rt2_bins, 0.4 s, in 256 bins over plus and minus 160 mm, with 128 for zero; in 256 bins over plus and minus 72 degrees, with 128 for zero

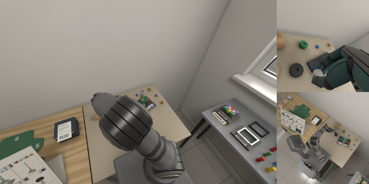R 448 77 161, 4 -1 -100, 58 -82 3, 16, tips 13 23 105, 18 51 106, 3 52 105. Base. Camera 12 128 749, 62 -27 -74, -40 -92 0

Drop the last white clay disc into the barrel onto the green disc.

0 142 58 148 128 128 128 253 128 128 128 128 128 128 128 128 128 128 128 128
